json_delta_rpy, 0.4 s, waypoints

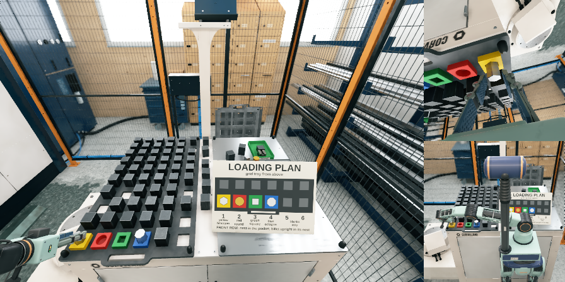R 374 627 65, 64 -2 -76, 3 100 0, 40. Base. Camera 9 131 706, 84 -4 -54, -5 -100 0

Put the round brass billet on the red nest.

{"arm": {"position": {"x": 30.4, "y": -39.9, "z": 36.1}, "rotation": {"roll": 0.0, "pitch": 0.5, "yaw": 0.5}, "grip": 0.38}, "base": {"forward": 0.0, "left": -0.2, "turn_left": 0.0}}
